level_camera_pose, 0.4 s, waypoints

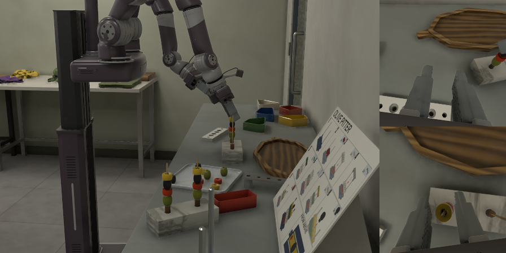R 157 348 1585, 46 88 11, 22 0 -98, 32. L 94 297 1774, 74 57 -34, -42 1 -91, 28. Base. Camera 1347, 0 24 97, 100 0 0
R539587646546588511522500402032 L524574694574557466458501409028 B500500500

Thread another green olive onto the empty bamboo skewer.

R538586646546588511522500402032 L523574694
